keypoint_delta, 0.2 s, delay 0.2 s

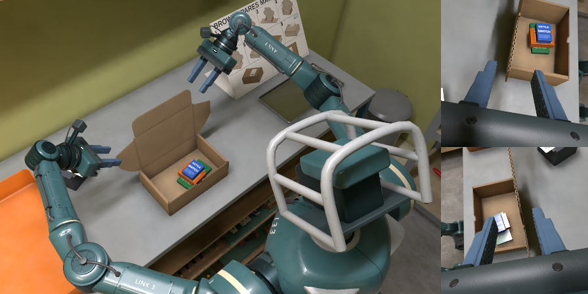R -62 828 886, -58 66 -48, -65 -3 76, 44. L -297 912 684, 56 66 50, 65 2 -76, 44. Base. Camera 1131, 0 79 62, 100 -1 0

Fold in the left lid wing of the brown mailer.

R482522485490499510508499489 L523528522491499510509500489
